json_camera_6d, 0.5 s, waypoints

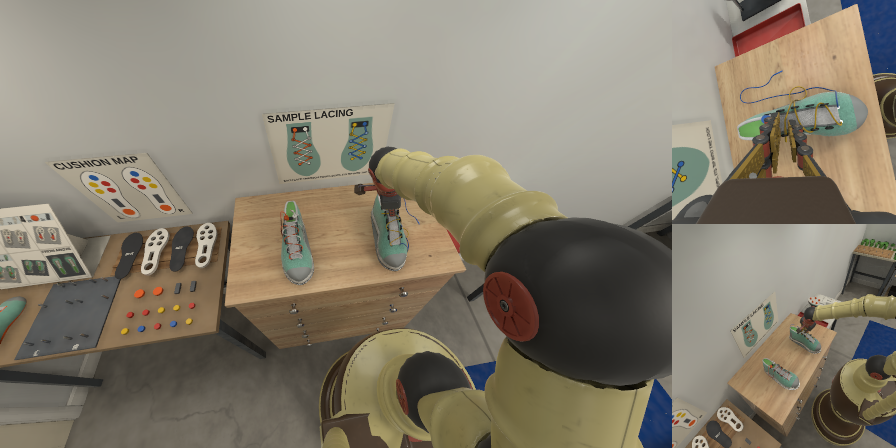R 181 -47 806, 24 29 92, -1 95 -30, 12. Camera 1729, 0 -58 -82
{"arm": {"position": [0.181, -0.047, 0.806], "rotation": [0.970, -0.064, -0.236, -0.010, 0.954, -0.299], "gripper": 0.012}}

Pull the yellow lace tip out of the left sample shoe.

{"arm": {"position": [0.151, -0.053, 0.798], "rotation": [0.757, -0.319, -0.570, 0.139, 0.931, -0.336], "gripper": 0.012}}
